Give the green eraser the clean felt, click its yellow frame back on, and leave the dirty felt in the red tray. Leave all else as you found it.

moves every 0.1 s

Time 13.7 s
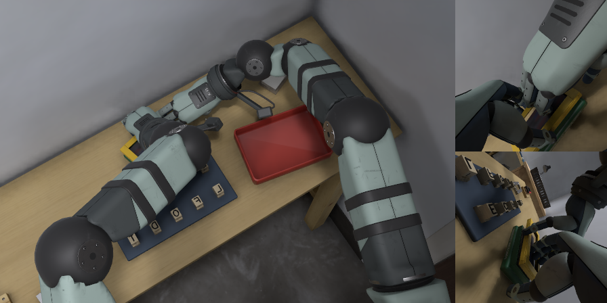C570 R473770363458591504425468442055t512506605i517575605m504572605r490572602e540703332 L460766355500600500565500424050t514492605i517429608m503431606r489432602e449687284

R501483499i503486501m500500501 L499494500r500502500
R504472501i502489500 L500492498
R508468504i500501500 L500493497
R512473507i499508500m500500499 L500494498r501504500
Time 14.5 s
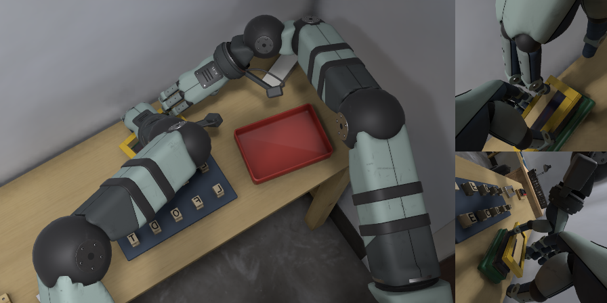C570 R477757366461592504424470442053t512506605i518571606m504572605r490572602e544695331 L460763355500600500565500424050t512493605i517430608m503431606r490431602e449685283

R498499497497512497500 L493492488500499500500
R498499497494523495500 L486485478500497500500
R496498495494529493500 L475476471500496500500
R494499493494529492500 L468472469500496500500
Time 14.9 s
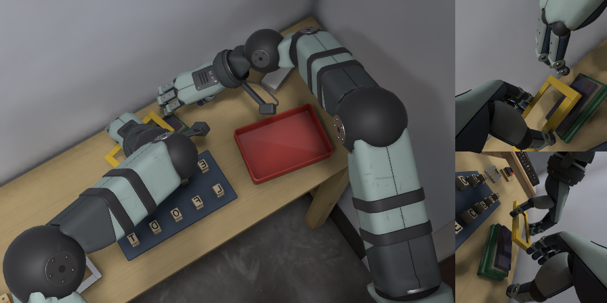C570 R476757366468594507410472466053t512506605i518571606m504572605r490572602e541683325 L455758348500600500568501426050t512493605i517430608m503431606r490431602e443680279

R490501491493529492500 L464469467500496500500e473470470
R486504488493529493500 L465469465500495500500e480465465
R483505484494529493500 L467469465499495500500e482469464
R481505482494529493500 L470471467499496500500
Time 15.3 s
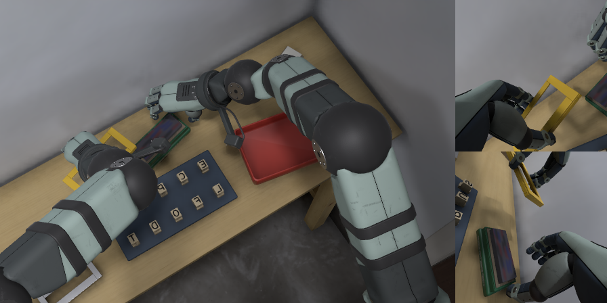C570 R471759360484598508402483514053t512506605i518571606m504572605r490572602e532671314 L439744333500600500573500431050t512493605i517430608m503431606r490431602e433666265

R480505483494529493500 L475477473500497500500e486484471
R482504485493529493500e474490472 L482483481500497500500e495486478
R487503489493530493500e484493480 L492491490e500491489
R492502493494528494500e494496490 L499496497
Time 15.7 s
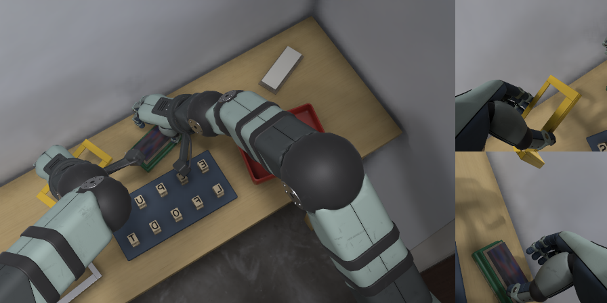C570 R464761355497600502416496553053t512506605i518571606m504572605r490572602e522666303 L433738326500600501575500434050t512493605i517430608m503431606r490431602e429660255

R496501496496518496500e498499497
hold
Lt499459488i500514499r500504500
hold
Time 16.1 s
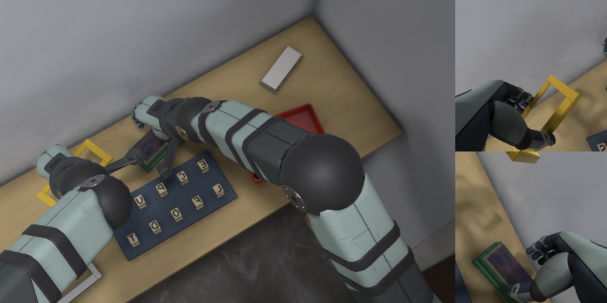C570 R464761354500600500422500562053t512506605i518571606m504572605r490572602e522665302 L433738326500600500575500434050t511493605i517430608m503431606r490431602e429660255

hold
Lr500506499
R502499500
R502500501
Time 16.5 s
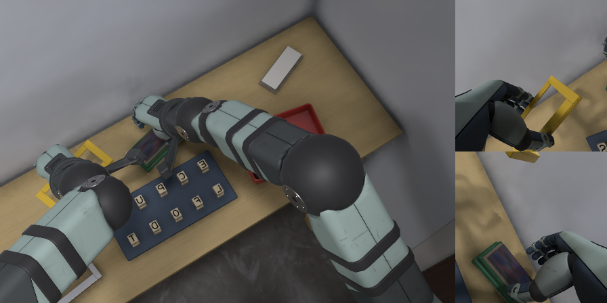C570 R464761354500600500422500562053t512506605i518571606m504572605r490572602e522665302 L433738326500600500575500434050t510493605i517430608m503431606r489431602e429660255

Lt503459488r500504500
hold
hold
R499507502500501500500t500503500i500498500m500497501r500497500 L501499499t504459489r500506499
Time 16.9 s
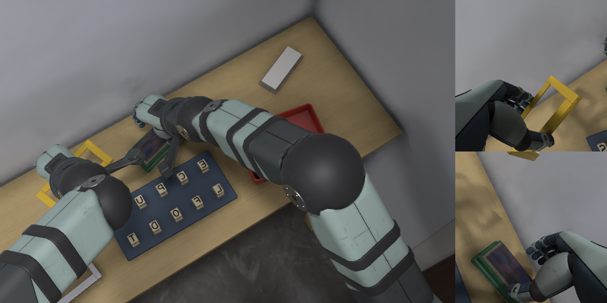C570 R464762355500600500422500562053t512506605i518571606m504572605r490572602e522665302 L433738326500600500575500434050t510493605i517430608m503431606r489431602e429660255

R498516505t500505500i500496500m500495501r500495500
R498520504m500495500r500495500
R500516502t500504500i500496500m500494500r500495500 Lr500502500
R501508500t500504500i500495500m500494500r500495500
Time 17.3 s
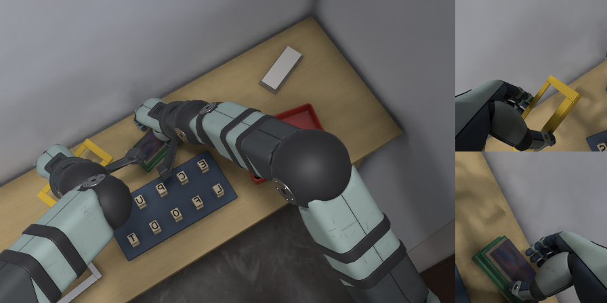C570 R463769356500600500422500563042t512512605i518567606m504565606r490566602e520670306 L433738326500600500575500434050t512493605i517430608m503432606r489432602e429660255

R501502499t500504500i500494500m500495500r500495500
Rt500504500i500494500m500494500r500495500
Rt500504500i500494500m500494500r500495500 Lr500504500
Rt500504500i500493500m500494500r500495500
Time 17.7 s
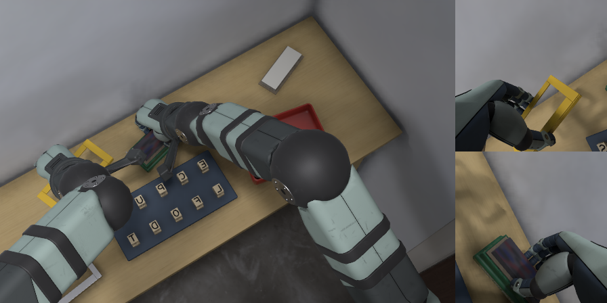C570 R463769356500600500422500563032t513515605i518560606m504559606r490560602e519671306 L433738326500600500575500434050t512493605i517430608m503432606r489432602e429660255

Rt500500499i500493500m500499500r500495500
Rt500506499i500497499m500498499r500493500 Lr500501500
Rt501513498i500495498m500497498r500495500
Rt501518497i499494498m500496498r500498499 Lr500503499
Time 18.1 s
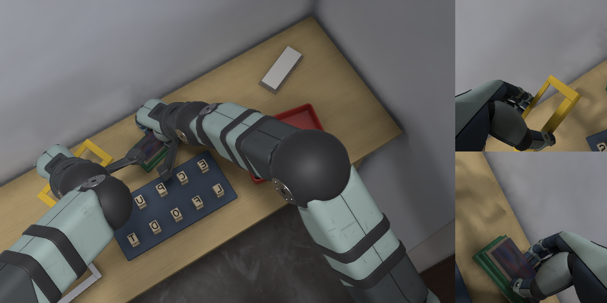C570 R463769356500600500422500563030t513515605i518558605m504557605r489555603e519671306 L433738326500600500575500434050t512493605i517430608m503432606r489431603e429660255

Rr500497499
Ri500493498
Rt500515497r500498499
R501497499r501497499
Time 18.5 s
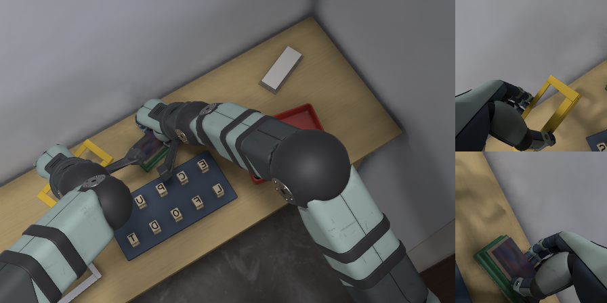C570 R463769356500600500422500563029t513516605i518558605m504557605r489556602e519671306 L433738326500600500575500434050t512493605i517430608m503432606r489432602e429660255

R501494499
R501489499
R500485499
R500483499
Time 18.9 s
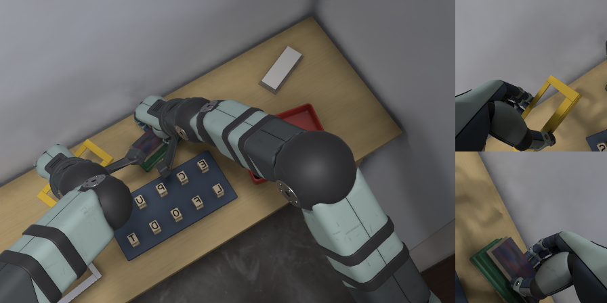C570 R463765356500600500422500563029t513516605i518558605m504557605r490556602e520668304 L433738326500600500575500434050t512493605i517430608m503432606r489432602e429660255

R501484499
R501490499
hold
hold
hold
